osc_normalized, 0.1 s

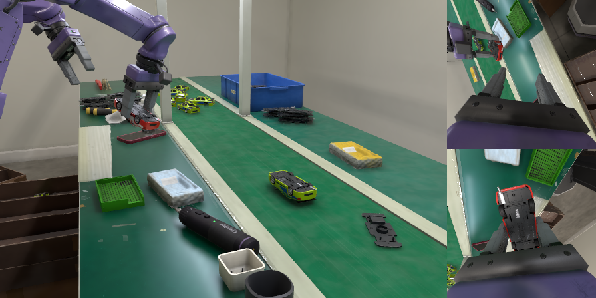R 492 -301 177, -4 34 -94, -96 23 13, 58. L 517 -95 261, -10 -60 -80, -5 80 -60, 64. Camera -355 -985 419, 85 43 -31, 45 -89 -1

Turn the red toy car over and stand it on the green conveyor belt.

[0.033, 0.084, 0.038, 0.059, -0.007, 0.048, -0.02, 0.017, -0.045, -0.006, -0.095, 0.013, 0.001, -0.36]
